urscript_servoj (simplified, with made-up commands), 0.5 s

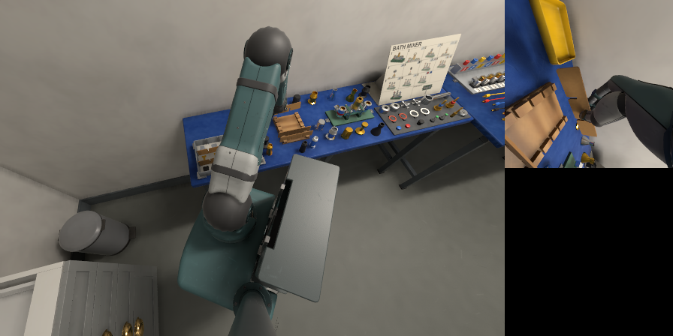R joints 90 49 106 -27 -54, 45 -629 126, -48 -41 -77, 65 -76 0, 0, tips 16 41 124, 22 55 126, 4 55 125. Torso joints 703. Base. Head -71 62. Camera -39 112 856, 15 -44 -88, -95 -33 0
servoj([1.5665, 0.8538, 1.8475, -0.4642, -0.9344])
rq_move(255)
set_thumb([0.016, 0.041, 0.124])
set_index([0.022, 0.055, 0.126])
set_middle([0.004, 0.055, 0.125])
set_torso([0.703])
set_base([0.000, 0.000, 0.0000])
set_head([-1.2389, 1.0833])

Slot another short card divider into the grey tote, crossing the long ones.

servoj([1.4936, 0.8793, 1.7726, -0.4127, -0.9355])
set_thumb([0.016, 0.048, 0.122])
set_index([0.021, 0.051, 0.125])
set_middle([0.004, 0.053, 0.124])
set_base([0.000, 0.000, 0.0001])
set_head([-1.2370, 1.0829])
